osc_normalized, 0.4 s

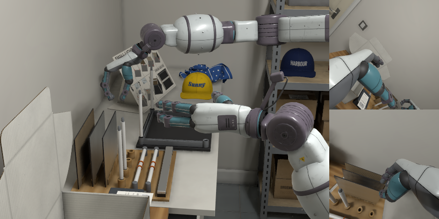R 850 -511 1047, 8 23 -97, 98 -19 4, 21, tips 21 37 153, 34 79 155, 9 79 154. L 633 106 1259, 38 -92 -10, -92 -39 6, 119, tips 21 13 152, 30 -130 154, 6 -130 154. Base. Camera 723 1174 1685, -3 -92 -38, -100 3 -1

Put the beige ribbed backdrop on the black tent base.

[0.428, 0.317, -0.094, 0.156, -0.018, 0.067, 0.64, 0.000, 0.000, 0.000, 0.000, 0.000, 0.000, 0.000, 0.000, 0.000, 0.000, 0.000, 0.000, 0.000, 0.000, 0.000, -1.00, 0.000, 0.000, 0.000, 0.000, 0.000, 0.000, 0.000, 0.000, 0.000, 0.000, 0.000, 0.000]
